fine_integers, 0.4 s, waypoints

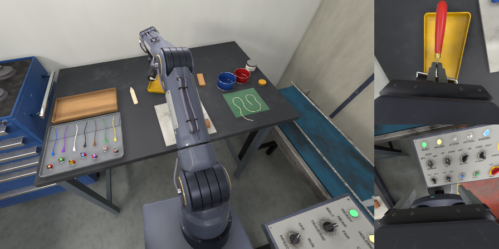R 377 12 286, 0 0 -100, 0 -100 0, 110. L 32 852 90, 16 21 -96, -32 -91 -26, 4. Camera -13 74 671, 13 58 -81, 98 -22 0
37665,1167,28623,31399,2,-16,11000,3171,85206,9048,-28506,5059,-1802,378

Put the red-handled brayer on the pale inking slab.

37676,1187,28619,31407,4,-5,11000,3261,79245,9073,-28743,-901,-974,29
